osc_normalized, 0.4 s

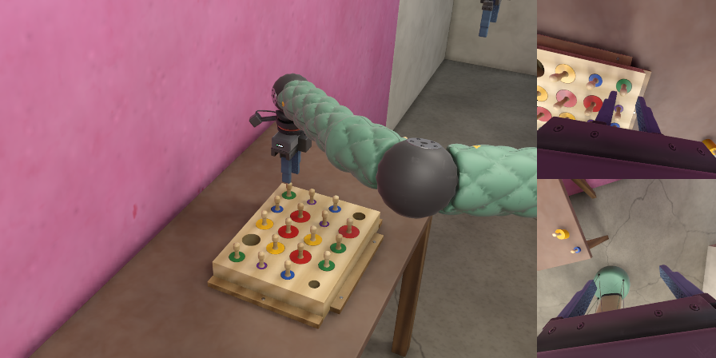R 635 -275 317, 0 0 -100, 14 -99 0, 110. L 838 370 113, 0 0 -100, 13 -99 0, 34. Camera 157 1380 942, 49 -66 -57, -81 -59 -1

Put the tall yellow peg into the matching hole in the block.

[0.000, -0.004, -0.001, 0.000, 0.000, 0.000, -1.00, -0.149, -0.461, 0.134, 0.000, 0.000, 0.000, 0.38]
